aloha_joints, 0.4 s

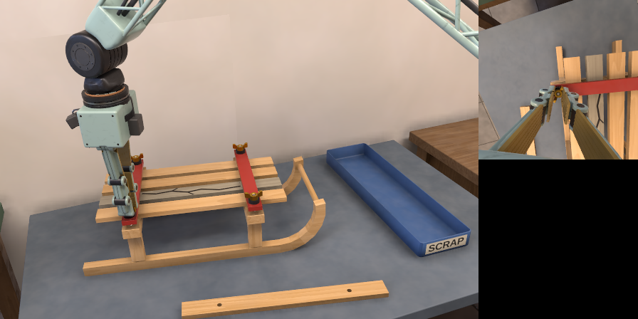R joints -31 47 87 0 46 -15, 783 450 193, 0 0 -100, 72 -70 0, 17. Torso joints 146. Base. Camera -97 773 764, 72 -52 -47, -61 -79 -5
[-0.540, 0.820, 1.514, -0.001, 0.807, -0.261, 0.09, 0.146, 0.000, 0.000, 0.000]

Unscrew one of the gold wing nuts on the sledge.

[-0.540, 0.820, 1.514, -0.001, 0.807, -0.944, 0.09, 0.146, 0.000, 0.000, 0.000]
